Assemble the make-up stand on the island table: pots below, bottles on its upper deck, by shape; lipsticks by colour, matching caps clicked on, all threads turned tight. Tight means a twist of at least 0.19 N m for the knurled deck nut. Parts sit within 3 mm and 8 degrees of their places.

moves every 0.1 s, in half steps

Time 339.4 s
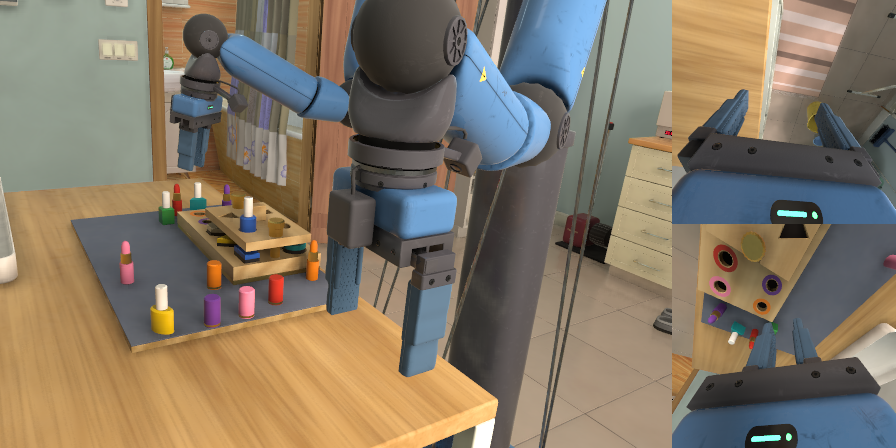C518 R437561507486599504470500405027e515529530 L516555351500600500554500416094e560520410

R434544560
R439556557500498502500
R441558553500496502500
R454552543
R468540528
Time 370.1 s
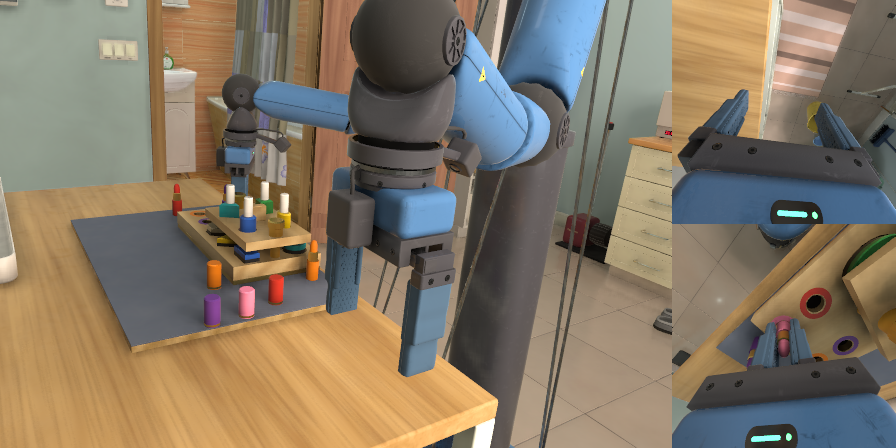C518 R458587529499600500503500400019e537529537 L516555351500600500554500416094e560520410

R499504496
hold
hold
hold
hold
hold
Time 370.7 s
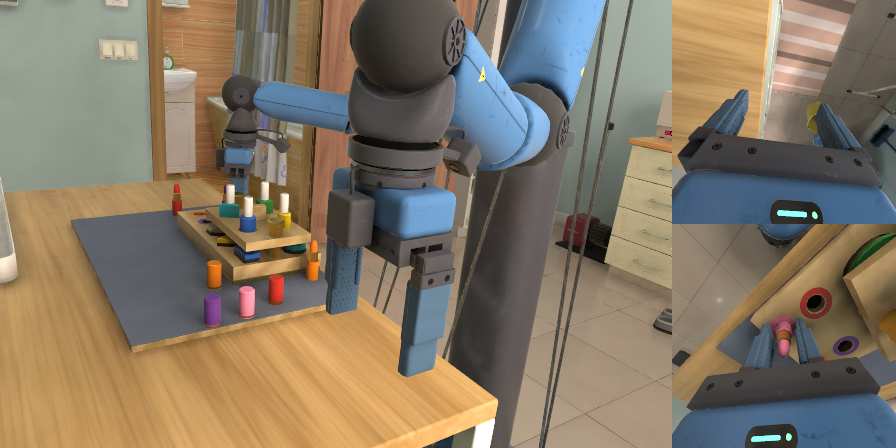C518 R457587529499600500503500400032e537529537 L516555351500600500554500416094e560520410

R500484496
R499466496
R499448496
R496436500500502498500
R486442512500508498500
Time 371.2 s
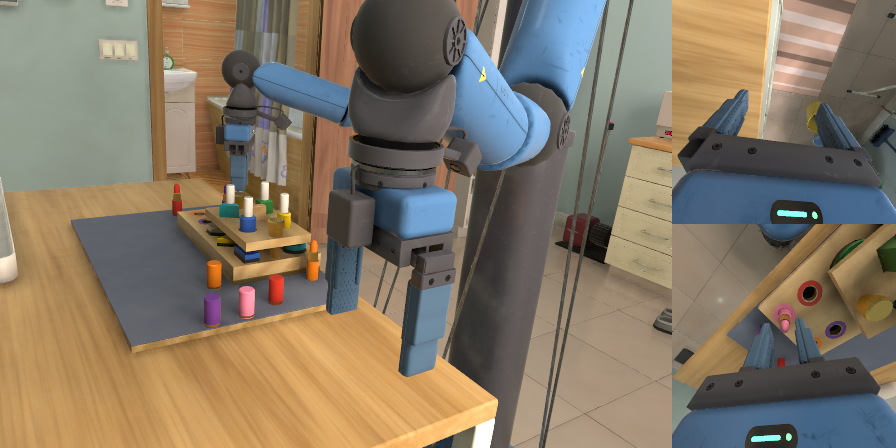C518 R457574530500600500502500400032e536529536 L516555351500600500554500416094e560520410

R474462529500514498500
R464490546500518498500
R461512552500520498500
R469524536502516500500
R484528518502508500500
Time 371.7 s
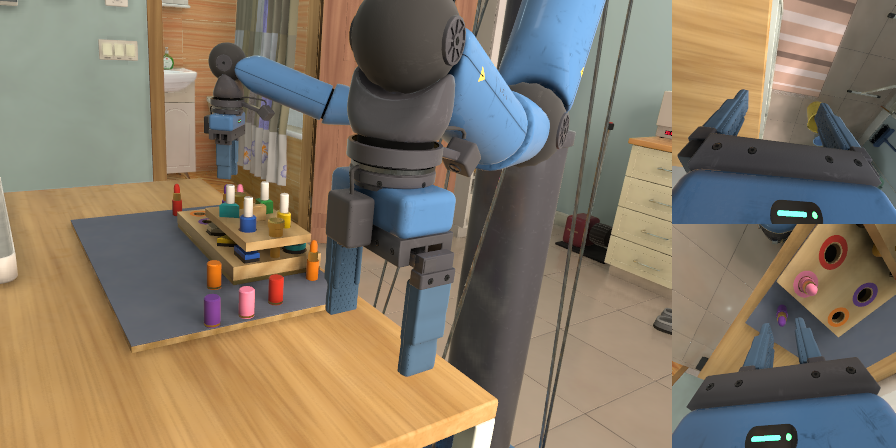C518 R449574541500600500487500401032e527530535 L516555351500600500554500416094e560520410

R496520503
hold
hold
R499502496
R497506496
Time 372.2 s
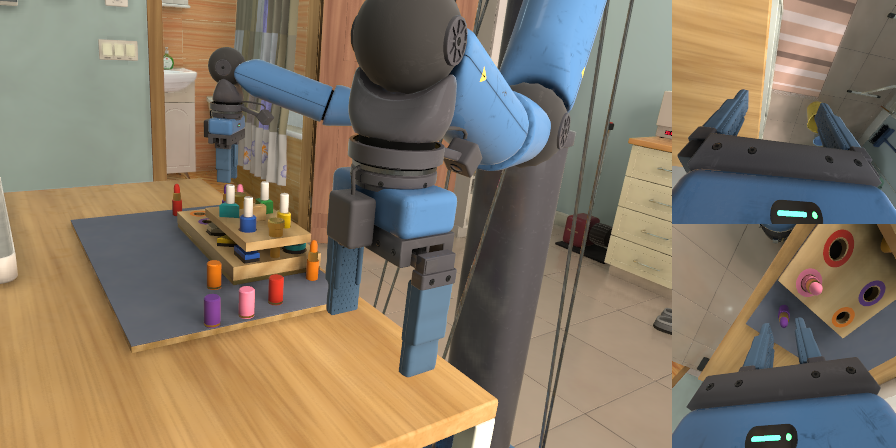C518 R448575542500600500486500401032e527530535 L516555351500600500554500416094e560520410

R497520496
R499536496500502502500
R500550496
R499554496
R499548496
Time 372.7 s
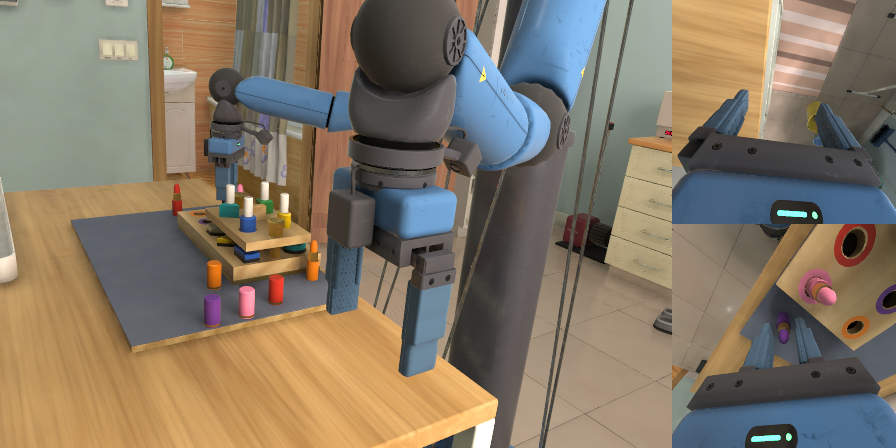C518 R448586542500600500486500401032e529530535 L516555351500600500554500416094e560520410

R498536498
R498524498
R499514496
hold
hold
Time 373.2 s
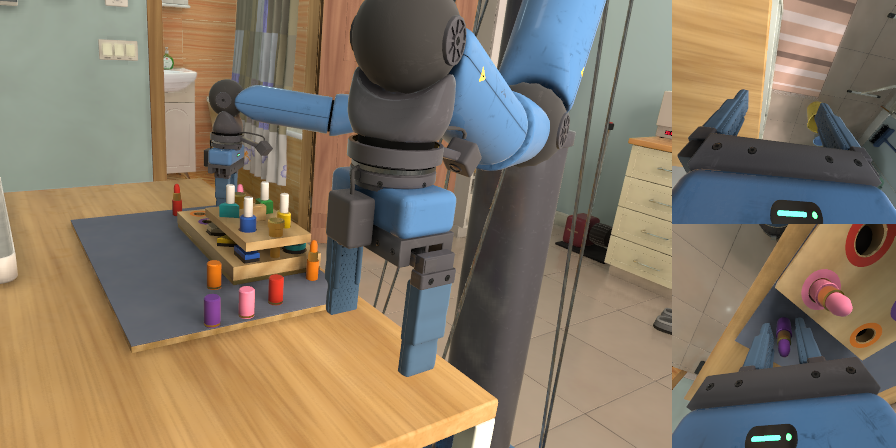C518 R448591542499600500485499401032e529530535 L516555351500600500554500416094e560520410

R499502496500500498485
hold
R499502496
hold
hold
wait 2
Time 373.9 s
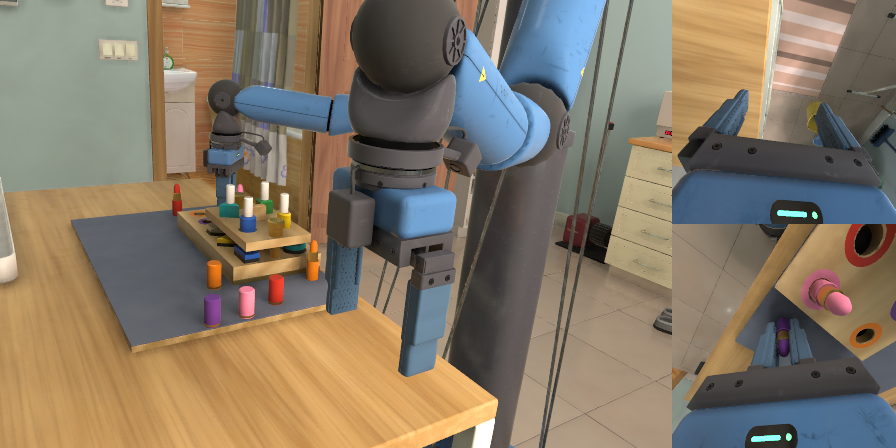C518 R448591542500600499485499401019e528530535 L516555351500600500554500416094e560520410

hold
R501482494502500500500
R499460490
R498450466502508500500
R496450437502516500500
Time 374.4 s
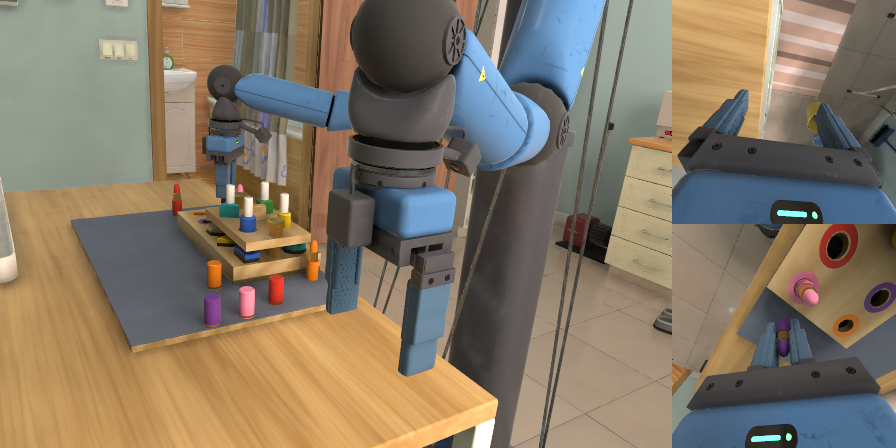C518 R448582537499600501481501402019e528530535 L516555351500600500554500416094e560520410

R495470413500522500500
R493492396498528500500
R493502390500530498500
R493504396500528498500
R494512421498522500500
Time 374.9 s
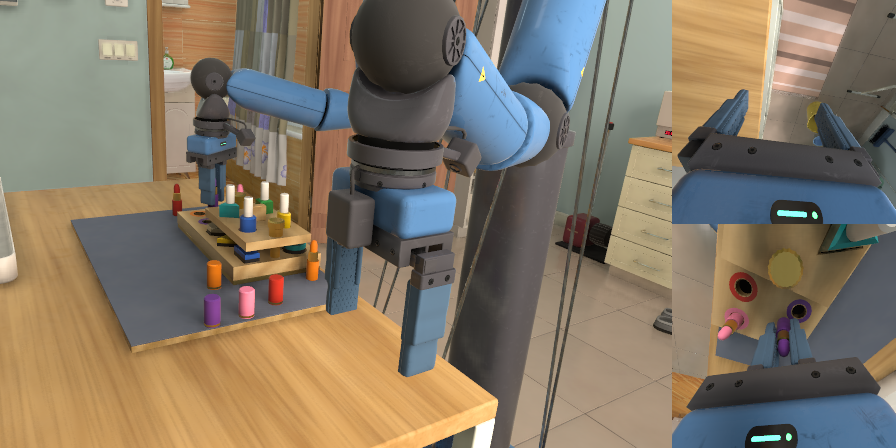C518 R447579513500600502459501409019e522530534 L516555351500600500554500416094e560520410

R496518449498514500500
R499514474
R499506490498502500500
hold
hold
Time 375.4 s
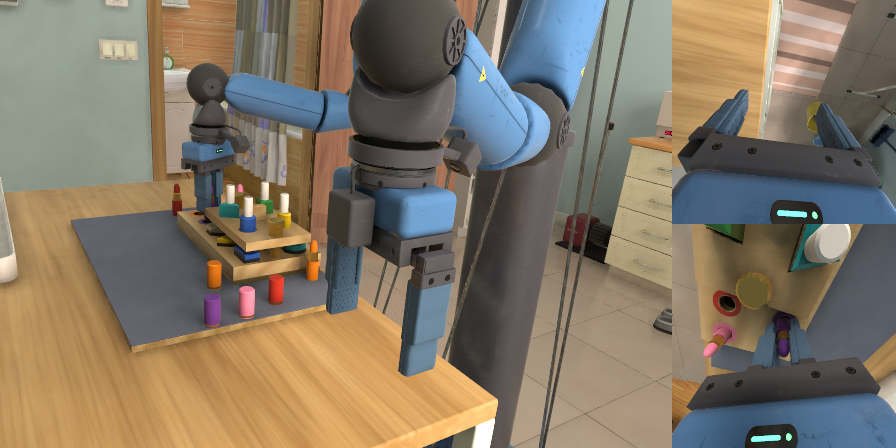C518 R447581507500600500453500412019e520530533 L516555351500600500554500416094e560520410

R496506498
R494512497
R496514498
R498516498
R498518498
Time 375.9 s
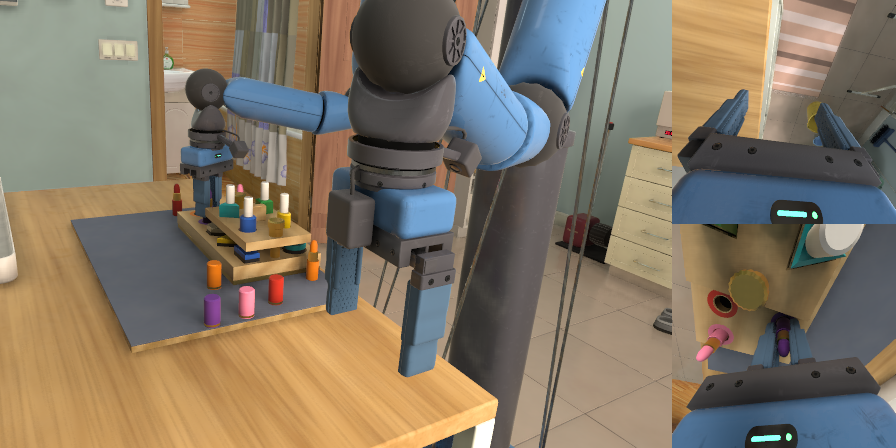C518 R446584507500600500453500411019e520530533 L516555351500600500554500416094e560520410

R500520496
R500516496
R499510496500500500513
R498506498
hold
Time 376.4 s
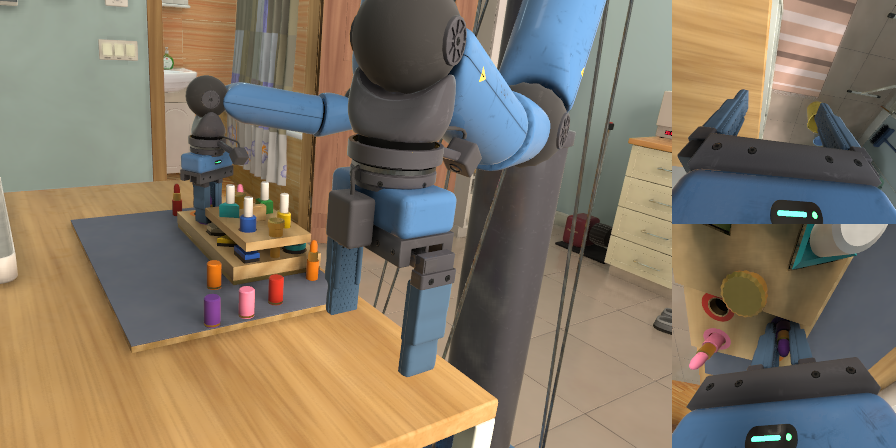C518 R446587507500600500453500411019e520530533 L516555351500600500554500416094e560520410

hold
hold
hold
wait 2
R499484496
R499462496
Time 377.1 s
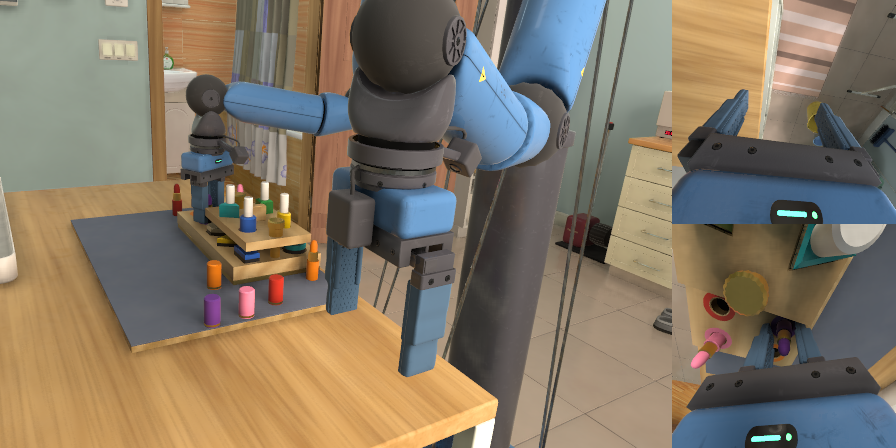C518 R446585507500600500453500412032e520530533 L516555351500600500554500416094e560520410

R496440498
R491430505
R474446527
R458472549
R443490568
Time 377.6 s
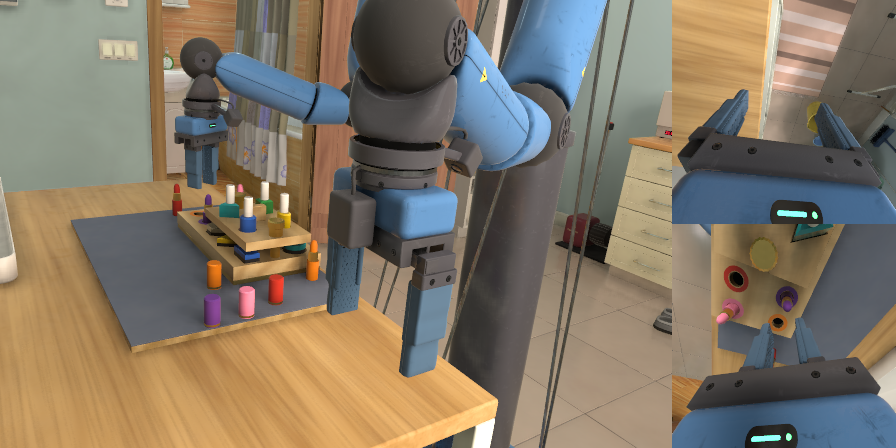C518 R441570513500600500453500412032e516530532 L516555351500600500554500416094e560520410

R436502577
R434510578
R438516575
R452524559
R467530538
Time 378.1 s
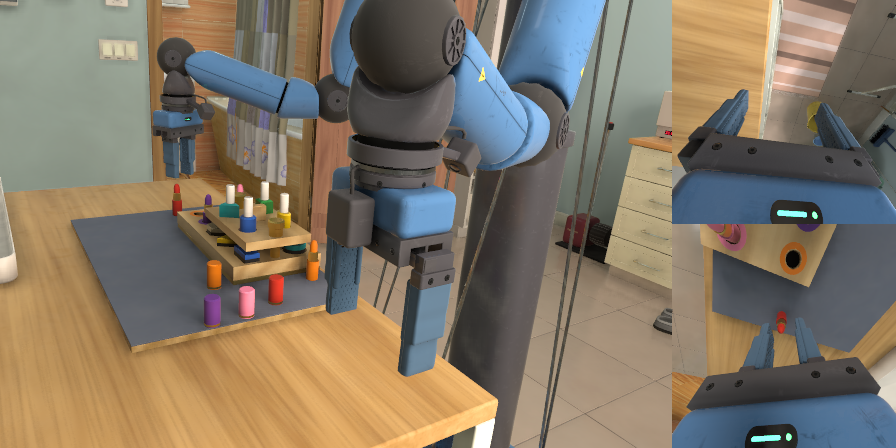C518 R425573534500600500453500412032e504528534 L516555351500600500554500416094e560520410

R484522516
hold
R499504496
R499504496500502500500
hold
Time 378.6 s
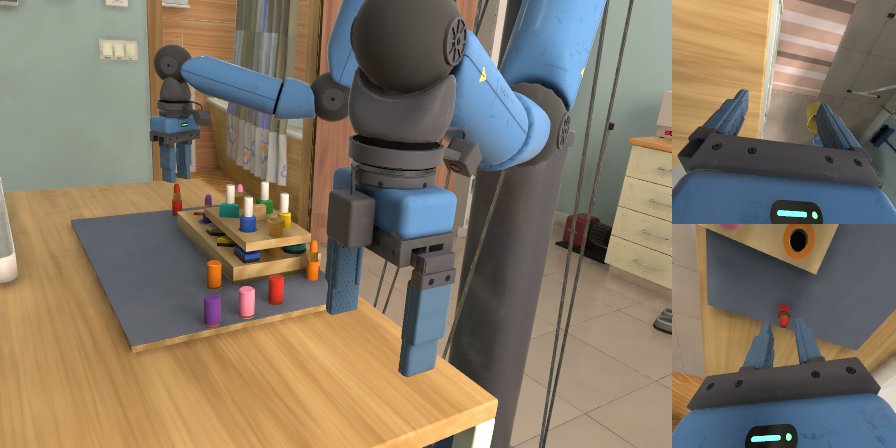C518 R423576536500600500453500412032e502527534 L516555351500600500554500416094e560520410

hold
R500518496
R500536496502498500500
R500548496
R499552496
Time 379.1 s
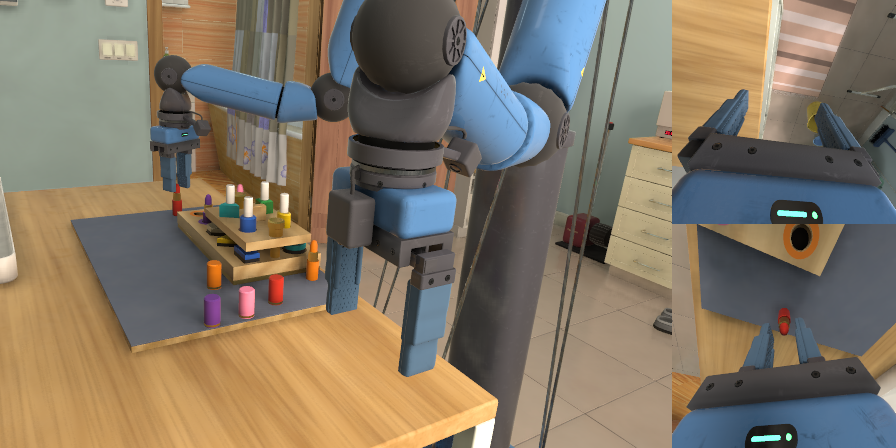C518 R423582536500600500453500412032e503527534 L516555351500600500554500416094e560520410

R498548498
R498536498
R500524496
R500514496
hold
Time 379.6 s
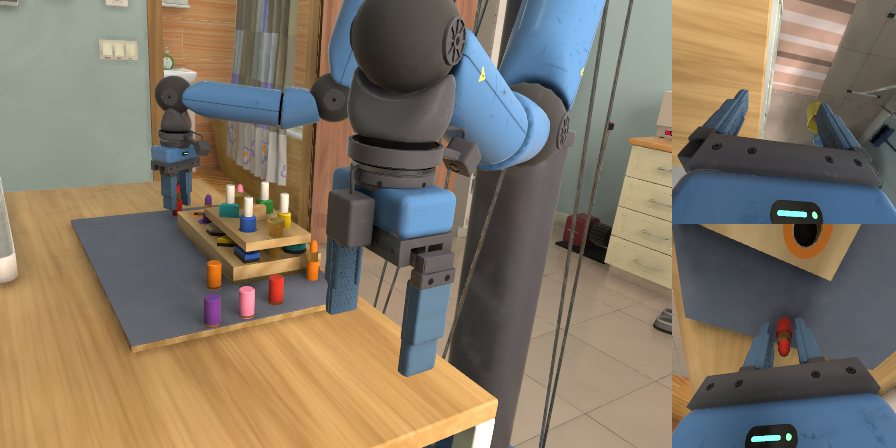C518 R423591536500600500453500412032e503527534 L516555351500600500554500416094e560520410

hold
R499502496500500500485
hold
R498502498
hold
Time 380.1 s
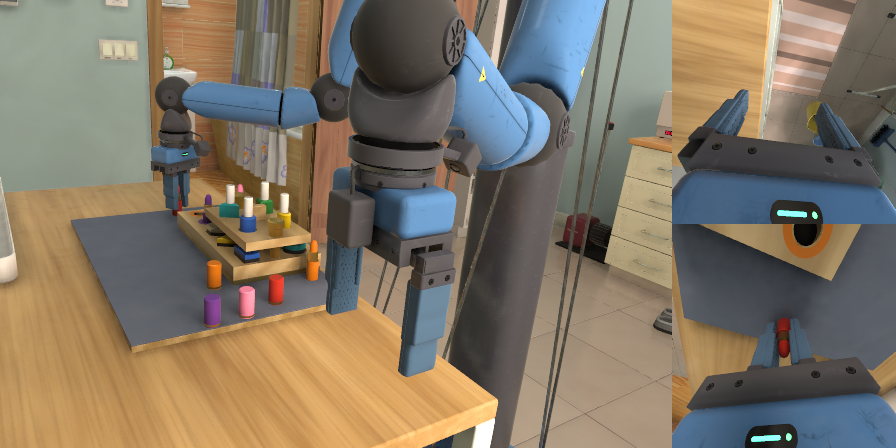C518 R423591536500600500453500412019e503527534 L516555351500600500554500416094e560520410

hold
hold
R509484493500502498500
R522464487
R541448477500506500500
R560440469500508500500
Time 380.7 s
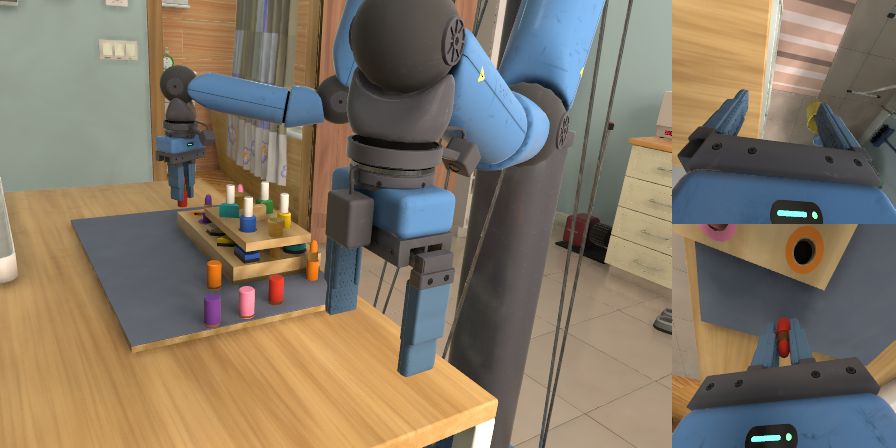C518 R428583534500600500451500413019e508528534 L516555351500600500554500416094e560520410

R569438466500508500500
R573444463500508498500
R580460460500510498500
R586480456500510498500
R590496457500510498500
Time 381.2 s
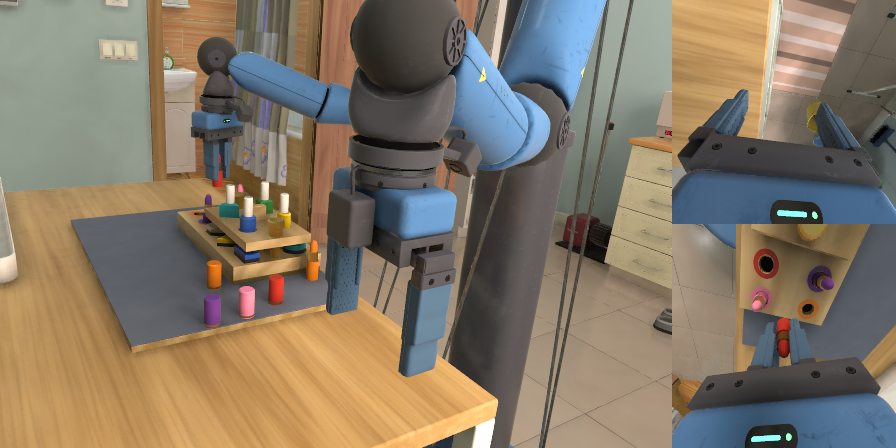C518 R449570525500600500444500417019e526530535 L516555351500600500554500416094e560520410

R586510458500510498500
R565532466500508500500
R541550475500506500500
R520552486
R505542493
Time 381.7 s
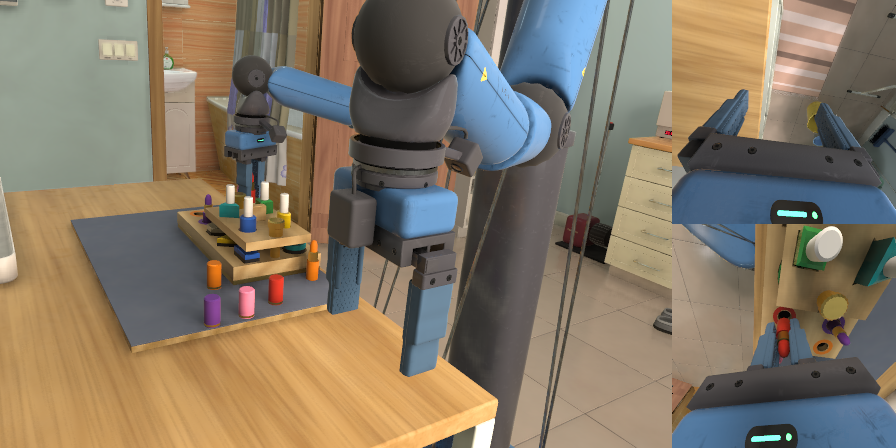C518 R465578518500600500439500421019e539529540 L516555351500600500554500416094e560520410

R499524496
hold
R500502496
hold
hold
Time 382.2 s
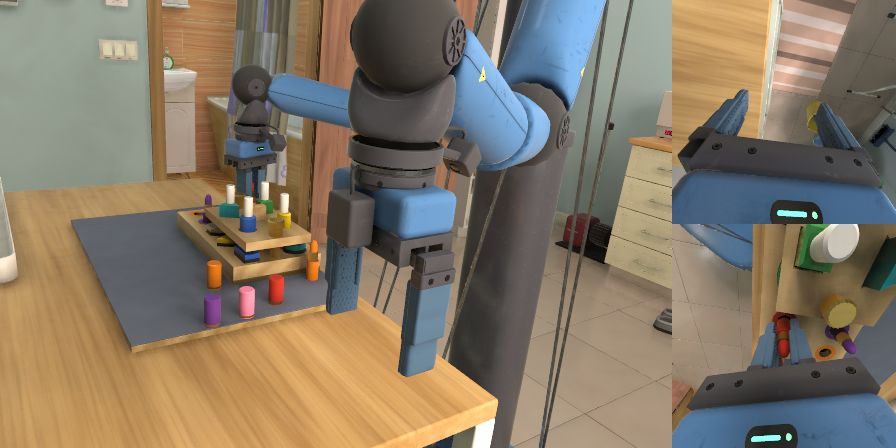C518 R465581518500600500439500421019e540529540 L516555351500600500554500416094e560520410

hold
R499508496
R497512496
R499514496
R499514496
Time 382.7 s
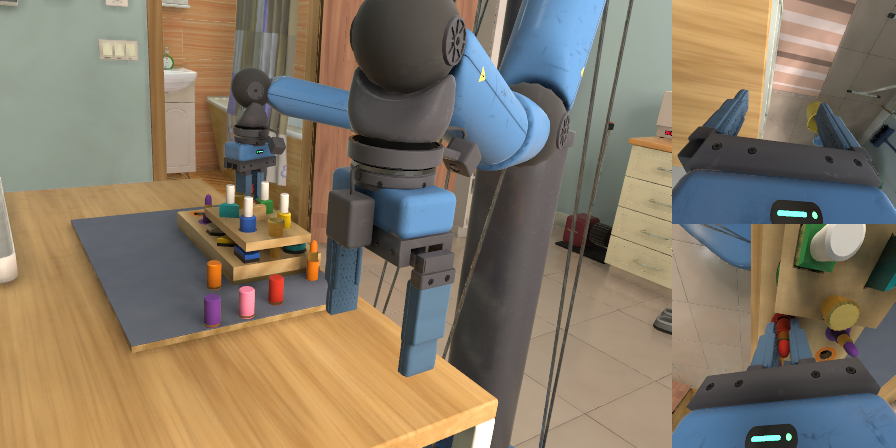C518 R464583518500600500439500421019e540529540 L516555351500600500554500416094e560520410

R500518496
R499520496
R499516496
R499510496500500500513
hold
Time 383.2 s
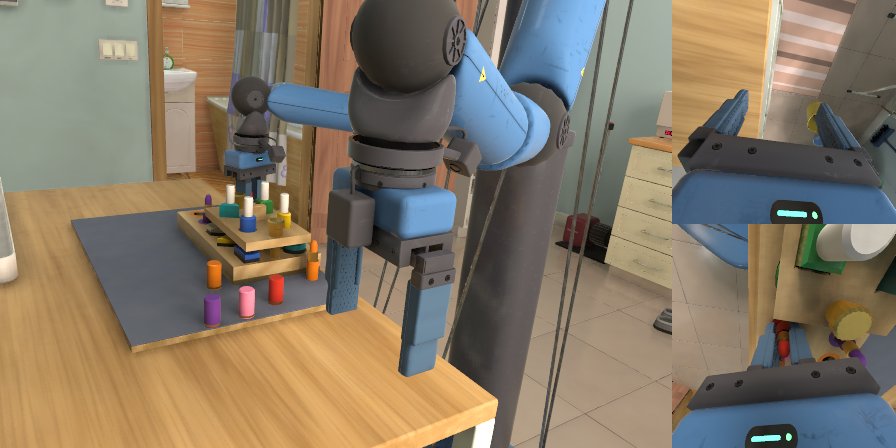C518 R464587518500600500439500421019e540529540 L516555351500600500554500416094e560520410

hold
hold
hold
hold
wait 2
R500482496
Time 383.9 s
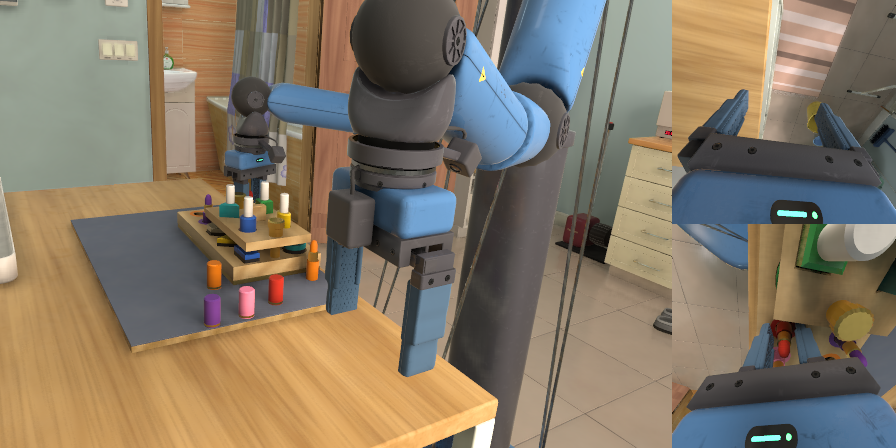C518 R464587518500600500439500421032e540529540 L516555351500600500554500416094e560520410

R499460494
R499438494
R503422490500500500500
R514418471498500504500
R526424451497500506500
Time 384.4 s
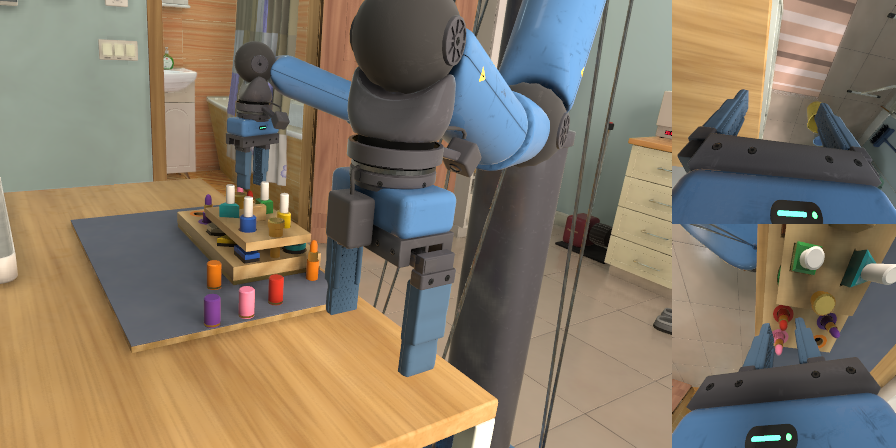C518 R466569516498600499439498421032e539529541 L516555351500600500554500416094e560520410

R543446431495500505500
R553468416494500503500
R556488408496500501500
R556500406496500500500
R558504404496500498500
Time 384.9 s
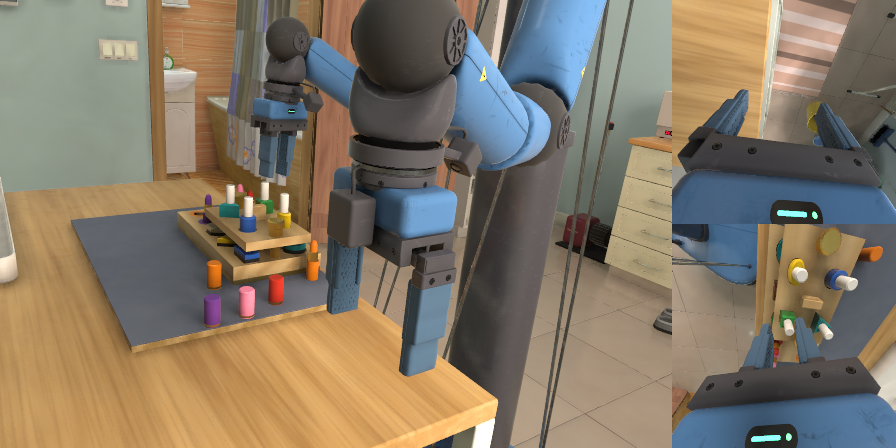C518 R480559495494600495439492421032e536529546 L516555351500600500554500416094e560520410

R558506404497500496500
R556518406501500494500
R556534410505500493500
R548552419507500493500
R539566432507500493500
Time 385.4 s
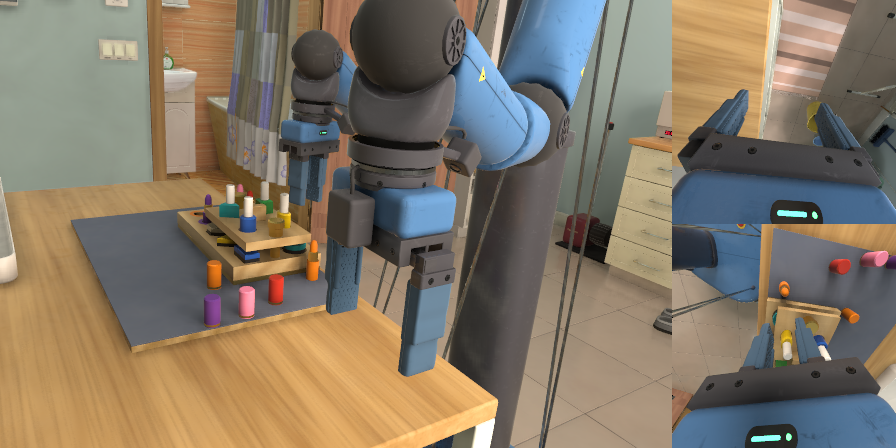C518 R495565471498600498439497421032e526530538 L516555351500600500554500416094e560520410

R524562457
R510550481
R503530492
R500512496500500500500
hold
